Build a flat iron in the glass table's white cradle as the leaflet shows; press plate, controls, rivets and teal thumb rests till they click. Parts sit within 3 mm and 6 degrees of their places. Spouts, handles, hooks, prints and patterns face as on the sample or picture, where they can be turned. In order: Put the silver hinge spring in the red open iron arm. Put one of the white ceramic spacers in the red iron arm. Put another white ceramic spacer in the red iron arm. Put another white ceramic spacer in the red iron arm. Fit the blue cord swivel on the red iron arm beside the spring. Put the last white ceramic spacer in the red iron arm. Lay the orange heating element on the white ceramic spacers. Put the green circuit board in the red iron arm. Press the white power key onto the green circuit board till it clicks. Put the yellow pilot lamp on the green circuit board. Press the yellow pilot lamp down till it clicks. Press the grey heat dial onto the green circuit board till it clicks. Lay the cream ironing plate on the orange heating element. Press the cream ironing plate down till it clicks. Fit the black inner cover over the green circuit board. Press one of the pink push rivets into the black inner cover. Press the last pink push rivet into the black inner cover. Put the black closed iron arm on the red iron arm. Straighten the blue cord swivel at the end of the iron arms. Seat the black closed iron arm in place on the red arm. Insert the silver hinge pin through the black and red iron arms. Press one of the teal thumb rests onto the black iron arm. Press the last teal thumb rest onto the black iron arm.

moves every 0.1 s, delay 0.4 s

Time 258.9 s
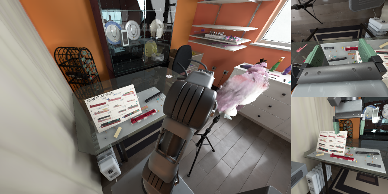C539 R575605362500600500421500439094e527536294 E462540

hold
R500497500
R500491500e500491500
R500483500e500482500
R500477500e500478500
R500475500e500479499
R500476500e500479499
R500479500e500479500
R500480500e500479500
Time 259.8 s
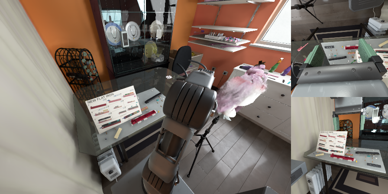C539 R575604362500600500421500439094e527537294 E462540

R500482500e500479501
R500489500e501483501
hold
hold
hold
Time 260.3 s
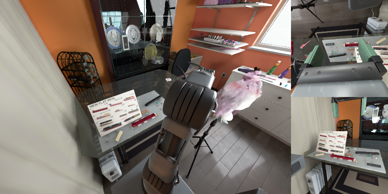C539 R575604362500600500421500439094e527537294 E462540

hold
hold
B501500497
B505500490
B510500478
B515500465
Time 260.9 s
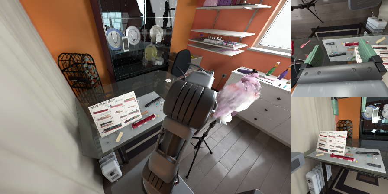C539 R575605362500600500421500439094e527536294 E462540

B520499454
B525499445
R500500500 B529498438
B531498433
R501500500 B533498428
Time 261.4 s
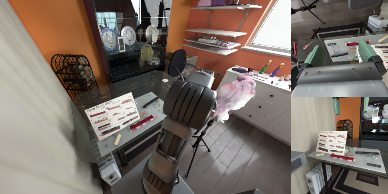C539 R575605362500600500421500439094e527536294 E462540

R501500500 B535497423
B536497422
B536497422
B535497425
B533498429
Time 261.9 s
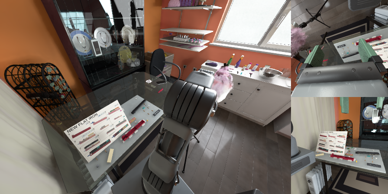C539 R575605362500600500421500439094e527536295 E462540

B531498434
B527498441
B523498449
B520499459
B515499470
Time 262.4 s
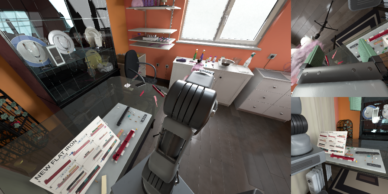C539 R575605362500600500421500439094e527536294 E462540

R499500500 B509499481
B504499490
R499500500
hold
hold
